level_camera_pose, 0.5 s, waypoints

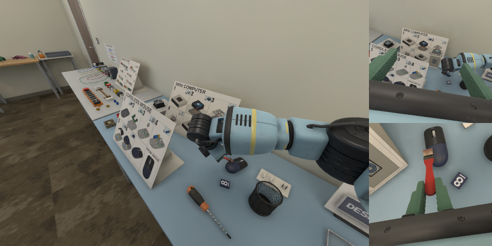R 139 426 353, 44 86 25, 46 1 -89, 17. L -198 -33 154, 49 32 81, 84 6 -54, 110. Base. Camera 549, 0 60 80, 100 0 0
R535607338544586525546501411017 L450492289549532581584506446110 B500500500

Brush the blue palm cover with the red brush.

R526609333544586524546501411000
